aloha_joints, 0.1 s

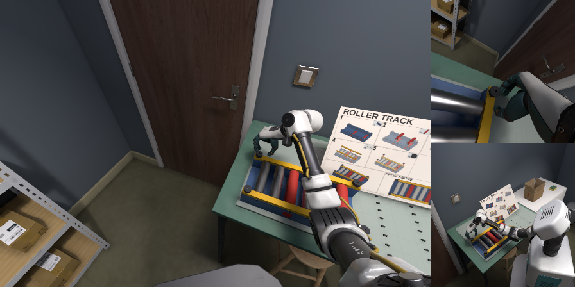R joints 28 27 91 50 -89 -34, 534 -322 97, 0 1 -100, 76 65 0, 34, tips 15 23 125, 24 73 126, 6 71 125, -10 40 66, -22 39 59. Torso joints 448. Base. Camera 72 -20 653, 69 -14 -71, -20 -98 0
[0.480, 0.475, 1.590, 0.881, -1.548, -0.598, 0.35, 0.015, 0.023, 0.125, 0.024, 0.073, 0.126, 0.006, 0.071, 0.125, -0.010, 0.040, 0.066, -0.022, 0.039, 0.059, 0.448, 0.000, 0.000, 0.000]

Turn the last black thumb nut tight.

[0.516, 0.414, 1.563, 0.815, -1.561, -0.607, 0.33, 0.015, 0.023, 0.124, 0.024, 0.070, 0.125, 0.006, 0.069, 0.125, -0.010, 0.040, 0.066, -0.022, 0.039, 0.059, 0.448, 0.000, 0.000, -0.001]
